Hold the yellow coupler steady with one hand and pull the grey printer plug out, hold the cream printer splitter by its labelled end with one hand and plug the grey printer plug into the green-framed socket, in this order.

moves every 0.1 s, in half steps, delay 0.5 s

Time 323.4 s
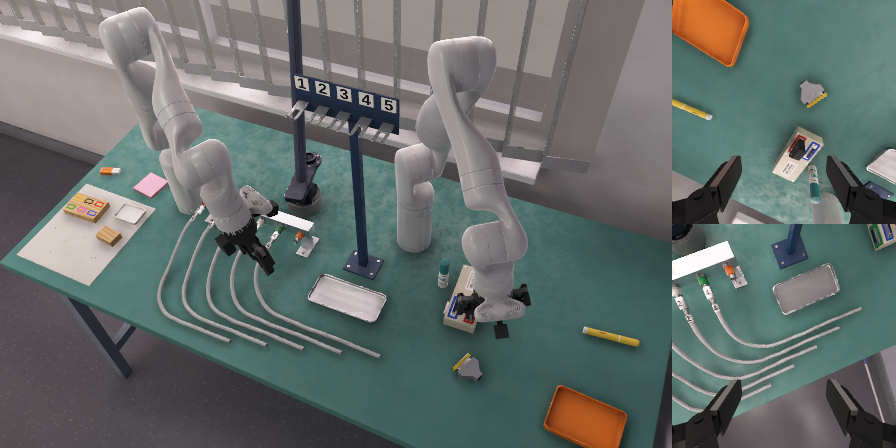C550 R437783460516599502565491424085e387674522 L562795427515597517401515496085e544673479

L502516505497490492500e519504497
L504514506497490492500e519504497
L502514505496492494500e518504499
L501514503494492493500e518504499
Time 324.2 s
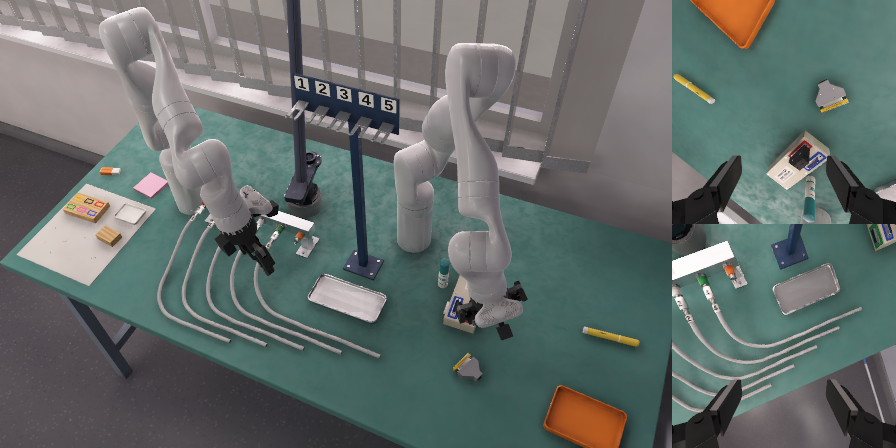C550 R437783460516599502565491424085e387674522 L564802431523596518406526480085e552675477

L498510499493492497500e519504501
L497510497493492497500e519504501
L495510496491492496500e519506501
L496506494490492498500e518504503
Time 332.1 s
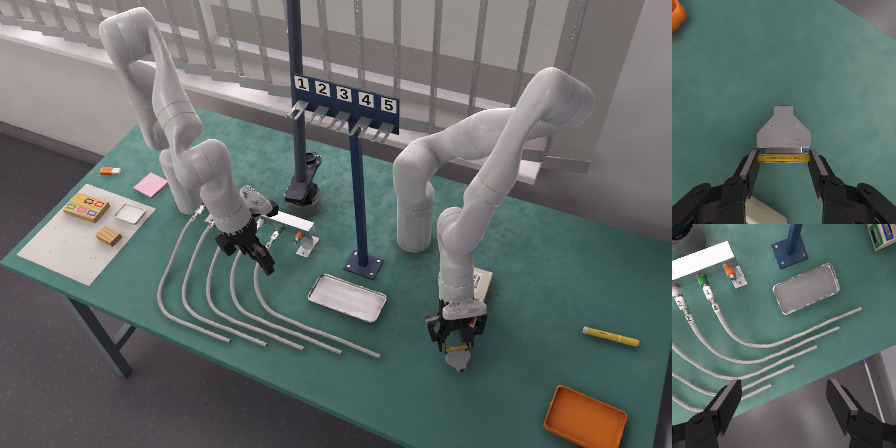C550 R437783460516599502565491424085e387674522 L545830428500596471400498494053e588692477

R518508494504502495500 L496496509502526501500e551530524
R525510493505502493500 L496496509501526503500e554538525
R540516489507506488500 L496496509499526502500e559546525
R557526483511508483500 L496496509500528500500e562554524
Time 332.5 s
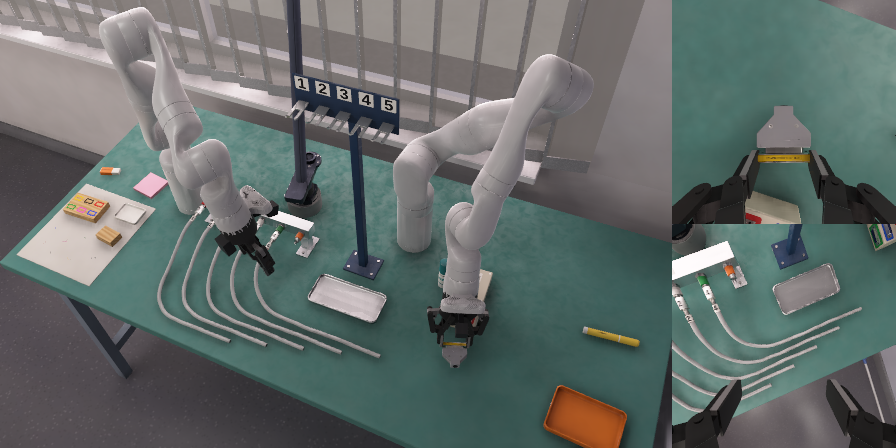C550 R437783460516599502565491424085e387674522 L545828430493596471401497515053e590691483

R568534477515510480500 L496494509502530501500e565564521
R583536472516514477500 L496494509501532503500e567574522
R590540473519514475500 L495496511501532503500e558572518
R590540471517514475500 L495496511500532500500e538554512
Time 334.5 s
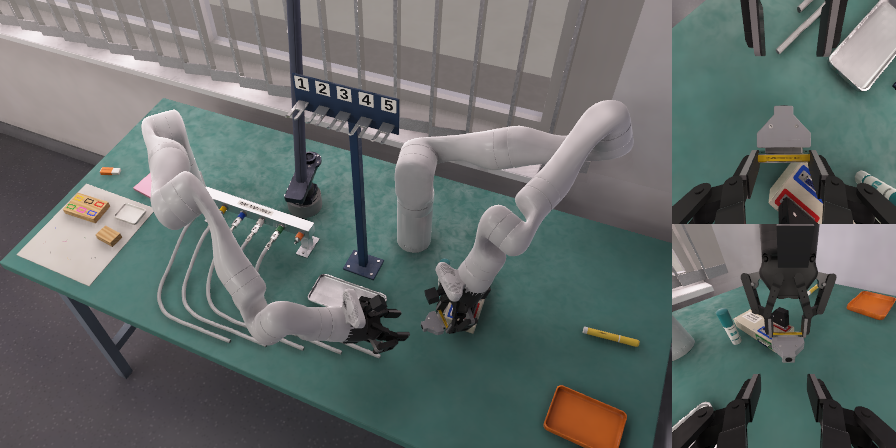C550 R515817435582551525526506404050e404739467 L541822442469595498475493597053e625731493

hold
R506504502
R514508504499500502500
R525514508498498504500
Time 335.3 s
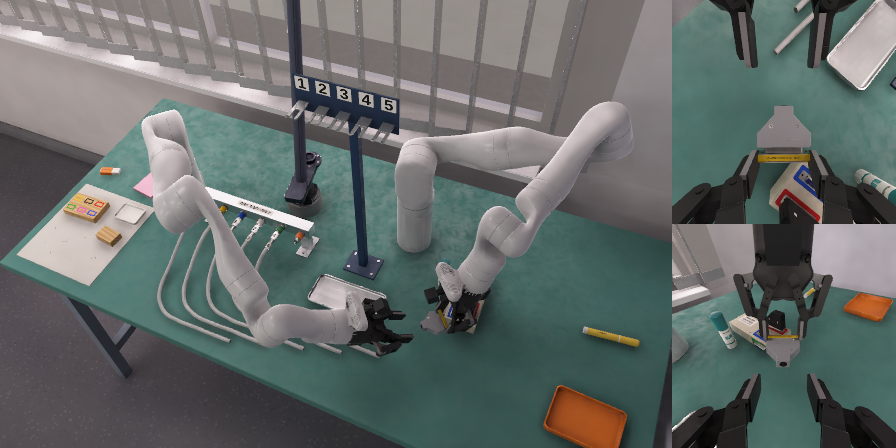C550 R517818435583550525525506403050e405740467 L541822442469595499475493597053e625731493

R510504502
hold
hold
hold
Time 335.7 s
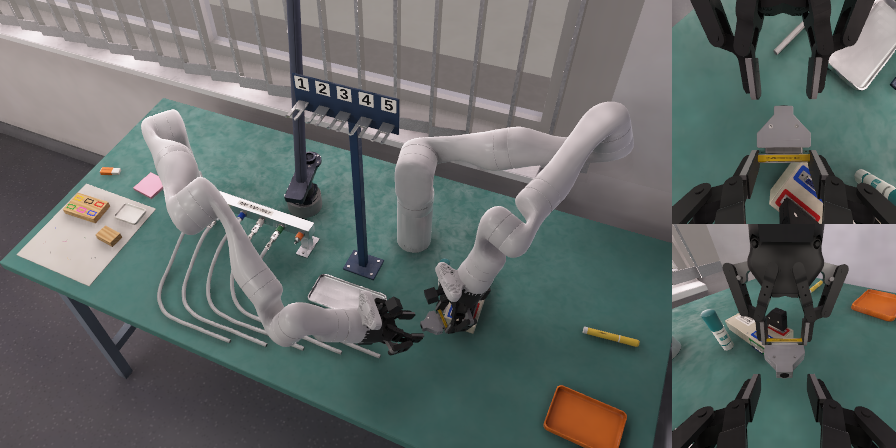C550 R523821437581553525526506404050e411744469 L541822442469595499475493597053e624731492

R501498498500500500460
R500500500500500500460
R500502500500500500460
R500500500500500500460
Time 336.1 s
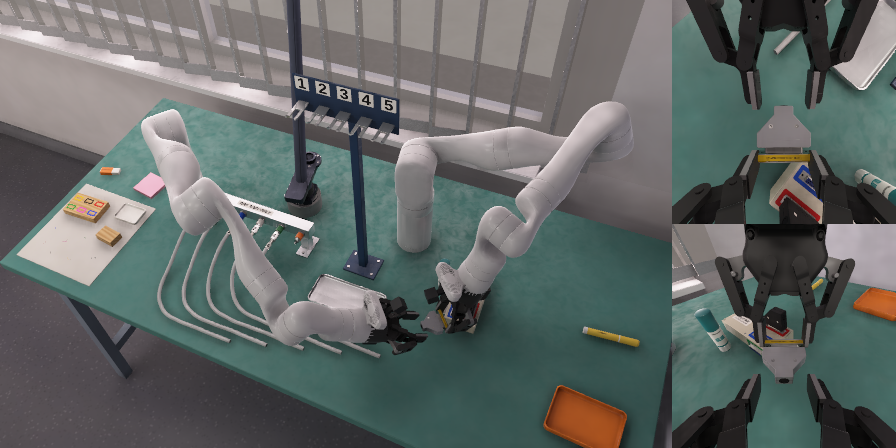C550 R525822437581553525526506404050e412744469 L541822442469595499475493597053e625731493

R500498500500500500471
hold
hold
hold
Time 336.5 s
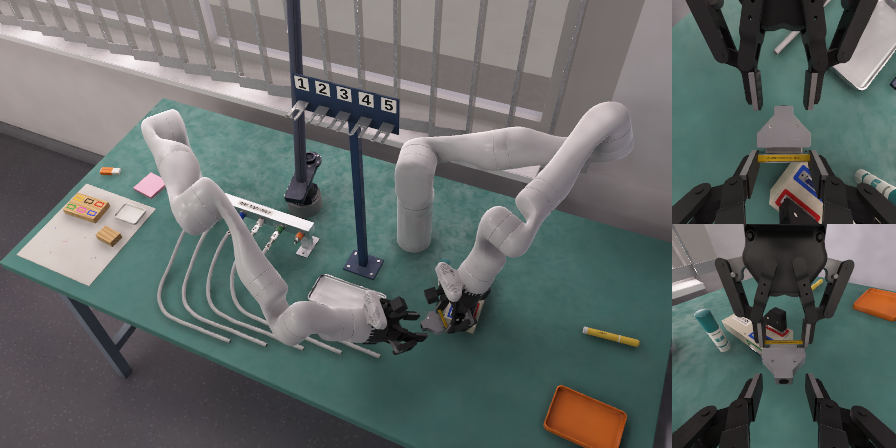C550 R525822437581553525526506404029e412744469 L541822442469595499475493597053e625731493

R492500494500498500500 L502500501
R484500487500496500500 L504500502499500497500
R479502478500490500500 L508502501
R473504471499488502500 L510502502502500496500
R473504478499500502500
R472502484499516502500
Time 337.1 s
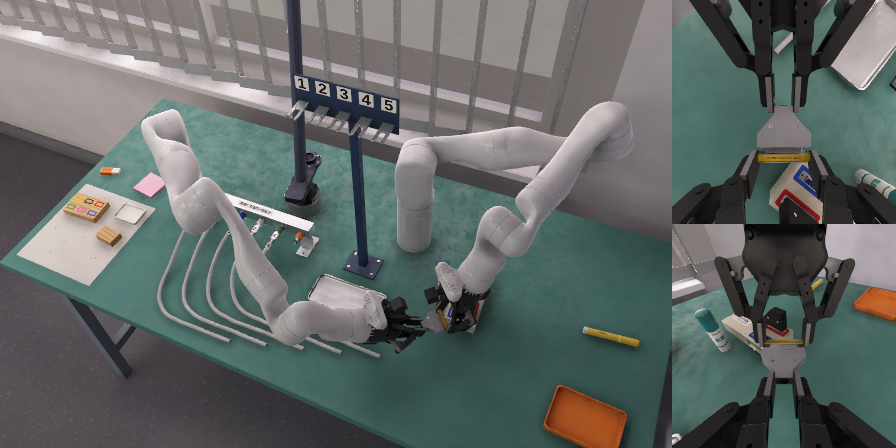C550 R525822437581553525526506404019e412744469 L541822442469595499475493597053e625731493

R473502486497522503500
R472500488496522505500
R472502488498516504500
R475502481499500502500
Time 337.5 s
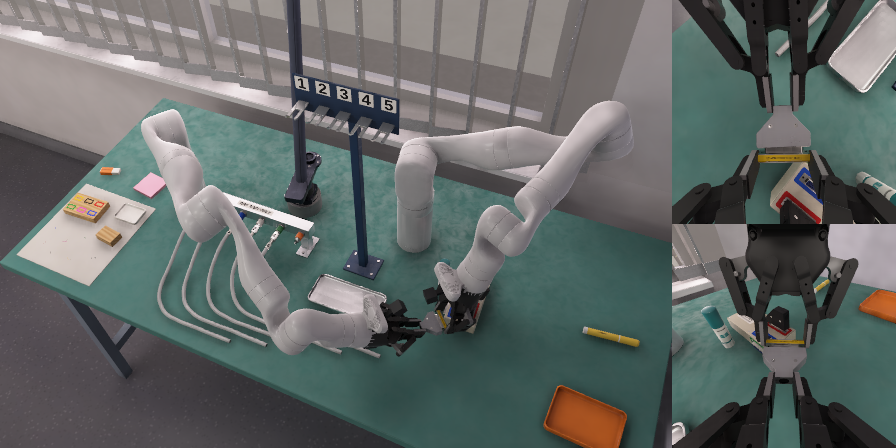C550 R524822436579553531533506406019e414750468 L540822441469595498474494596053e624731492

R478502475501484503500e500548485
R479504472501480503500 L516502504
R478504471500486500500
R475504476500500500500
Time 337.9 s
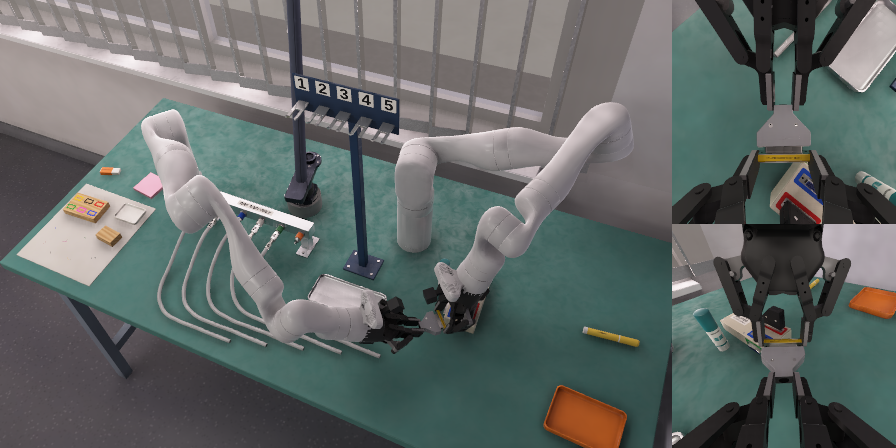C550 R523822437582553520520505402019e409739469 L540822442468595499475493597053e624731492

R473504482497514503500
R471500486497520503500 L515502506502500494500
R469500485498520504500
R470500479498508504500e483476499
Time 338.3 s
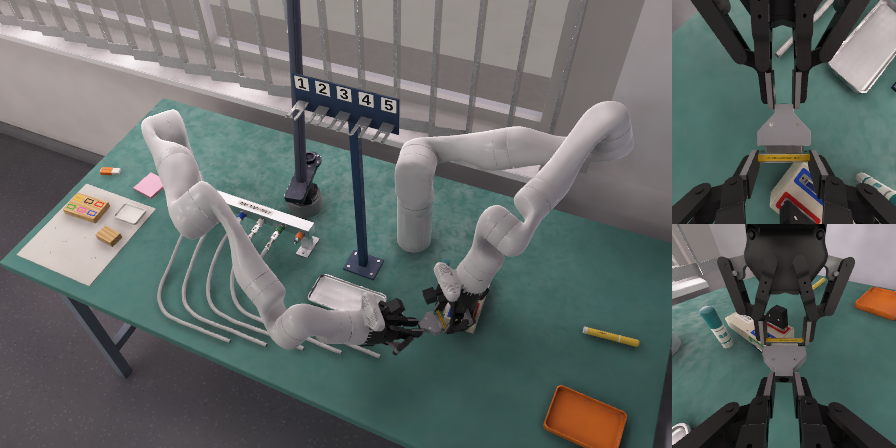C550 R523822436579553530531506405019e413751467 L540822441469595498474494596053e624730492

R479498478499494502500e503512497 L506500502
R499500502e513520499
hold
hold
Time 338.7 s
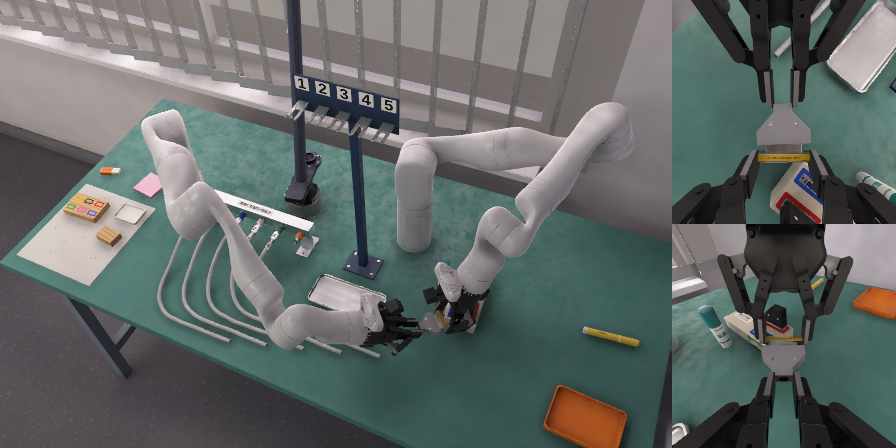C550 R522822436582553523524506403019e407741468 L540822441469595499475493597053e624730492

hold
hold
hold
L501500498500494500500
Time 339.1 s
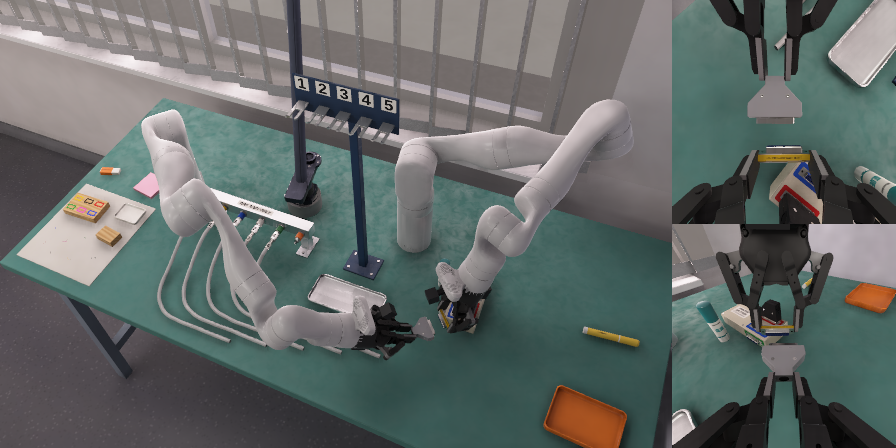C550 R519822434580554524525506403019e408743467 L542822442471596499474493596053e624730492

L502502494500488500500
R496500505500502500500 L506504492500482500500
R492498509498504499500 L507506490498474499500
R487494516498510499500 L508508486499468497500e493482510
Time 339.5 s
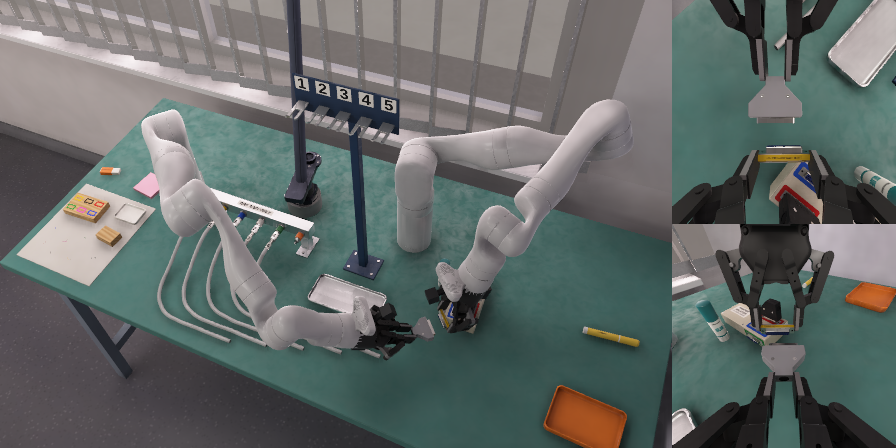C550 R518822433581554523524506403019e408743467 L542822442471596499474493596053e624730492

R485494526498514499500 L509508484499464497500
R483496534498518499500e465442511 L508508486498464499500
R484500539498520499500e463448510 L508506486498468499500
R488502534498518499500 L509506489500474500500
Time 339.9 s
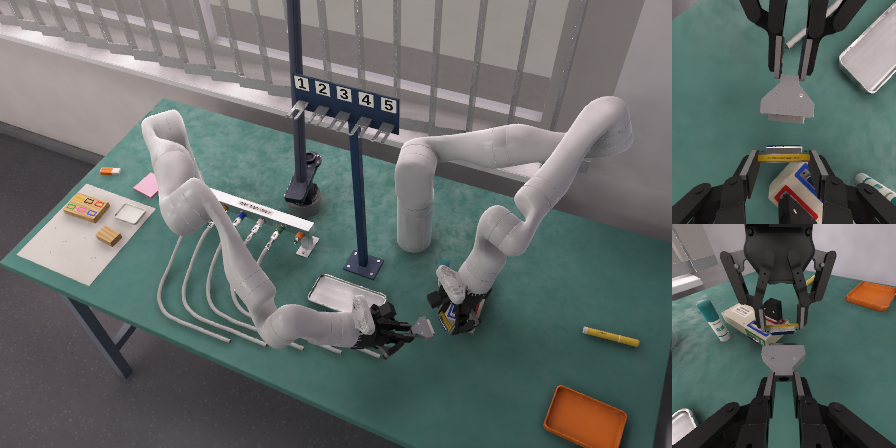C550 R517822434581554522523505403019e406741467 L543823440472596495460493592053e623727494

R494506530498516499500 L506504492500480500500
R495506526500514500500 L503502493498484499500
R498506525500514500500 L505502493499484497500
R498506525498514499500 L504504495501484498500
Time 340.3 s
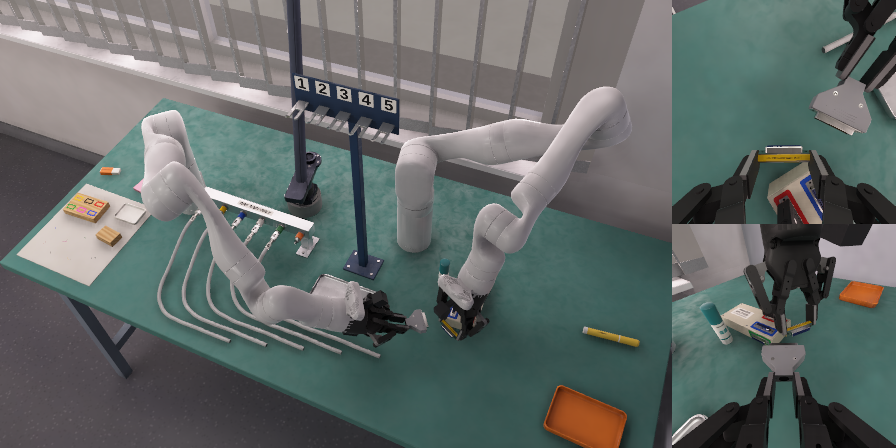C550 R514821441584554510510504401019e398729469 L545825437475596487437494578053e621722495

R502512527498512499500 L504504495500488500500
R502510520500510500500 L502502494498490499500
R503508519499508502500 L502502496498490499500
R506508518499508502500 L502502496500490500500
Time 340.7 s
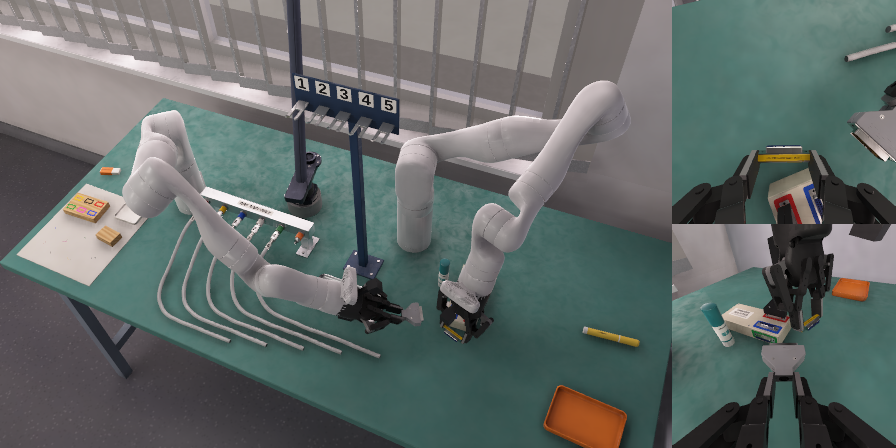C550 R513823447584554500498503400019e389728467 L546826435478596484427495568053e619718495

R506506516498508499500 L504502495500490500500
R502506510498510499500 L502500494500490500500
R504506510499510497500 L502502496500490500500
R512510523499512497500 L504504495499486497500e482476492
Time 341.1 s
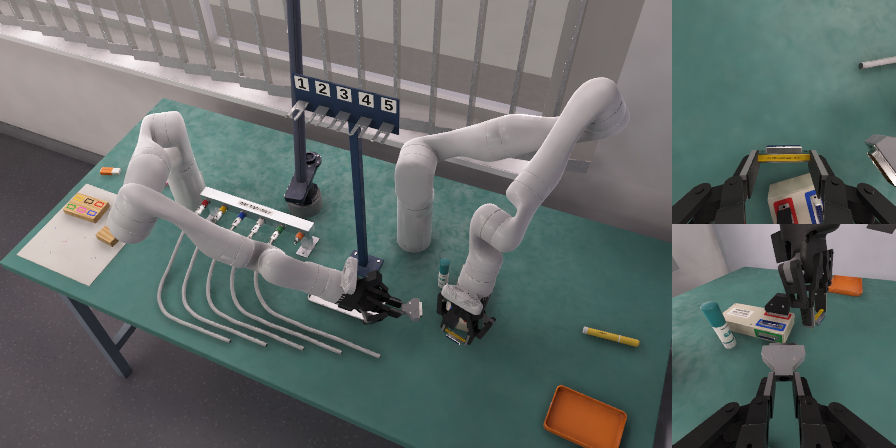C550 R513825452584554492490502401019e378743461 L546827434480596482421495561053e617716494

R516516524498516499500 L506504492499478497500e477472488
R521520528498518499500 L507504490500474500500e478474486
R522520529498516499500 L507508488500472500500e464460483
R523520527498514499500 L510508487499468497500e443440476
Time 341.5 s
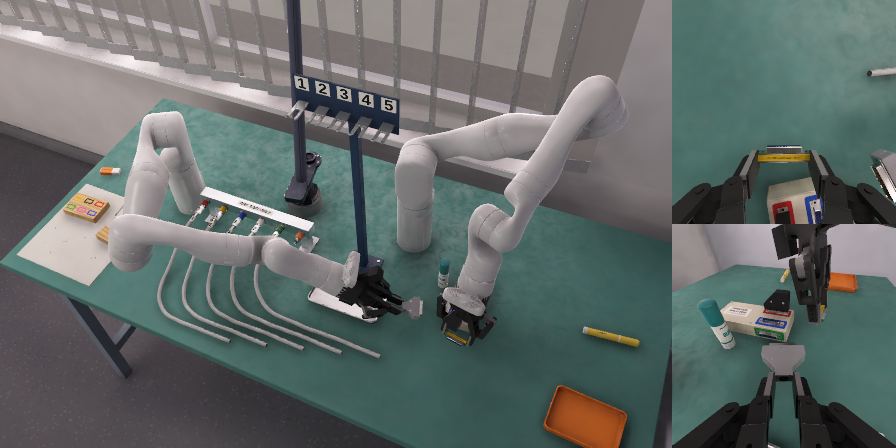C550 R514826456583554487483501401019e373761457 L547827433482596480416495555053e616714493

R520518519498512499500 L510506487499466497500e432436471
R515514515498508499500 L510506487498466499500e430442470
R509508508 L508506486498468499500e431450469
L509504489499470497500e433458467
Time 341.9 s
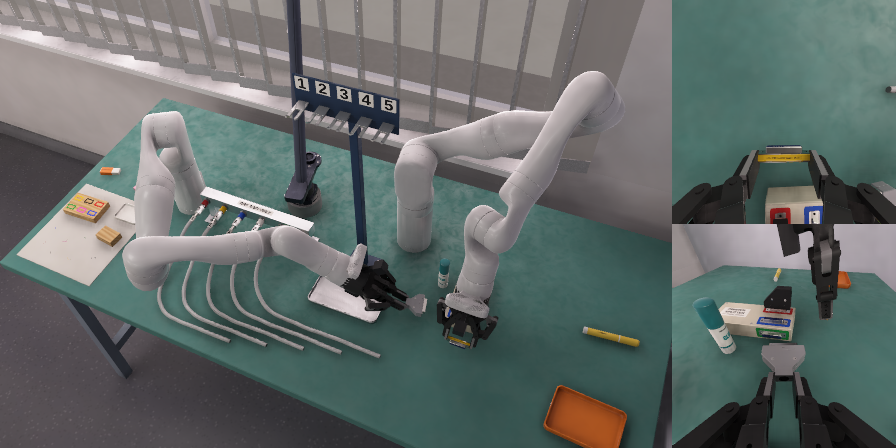C550 R518830461581553476471500404019e378778458 L548829431486596477407496538053e609707490

L509504489499470497500e438466467
L507506488500470500500e456482471
L507506488500470500500e477496473
R500500500 L510506487499468497500e486504472
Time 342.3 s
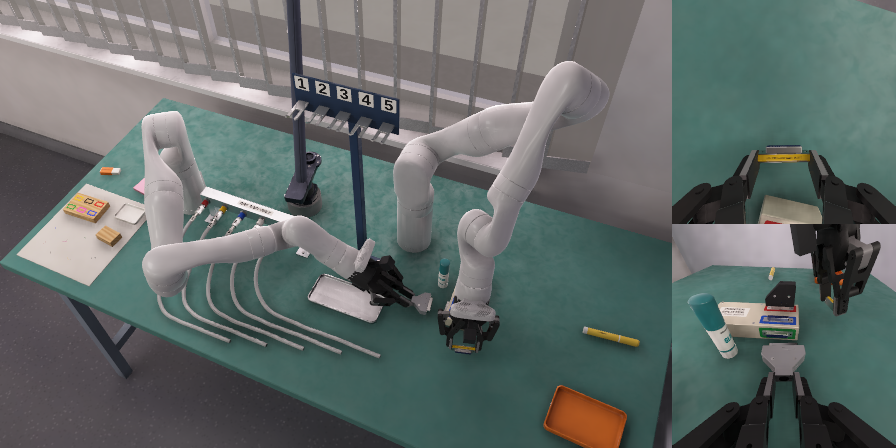C550 R521833464580553470465500406019e385785459 L550831428494596474401497512053e595694483

L508508486499468497500
L507510488499468497500
L508512491501472498500
L506514492501480498500
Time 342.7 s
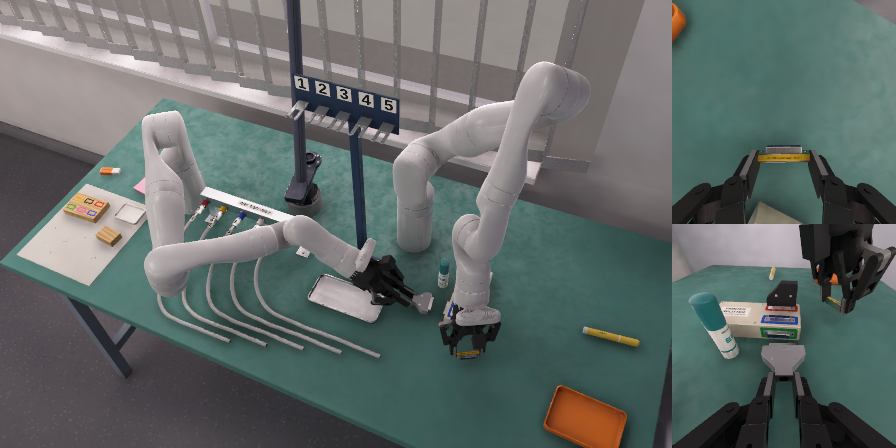C550 R521833464580553470465500406019e385785459 L552832425501596473401498488053e585690476

L502516494500488500500
L501516498
L500512500
L500506500500500500532
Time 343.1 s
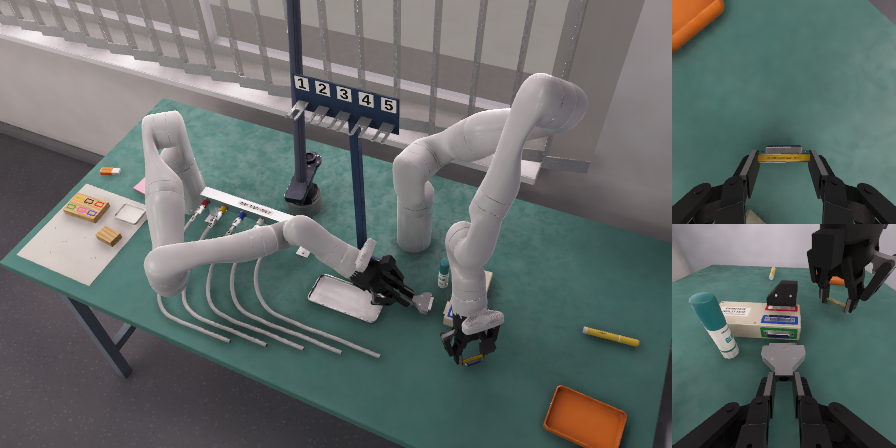C550 R521833464580553471466500406019e385785459 L554834422509596474406499465053e583692470

hold
hold
hold
hold
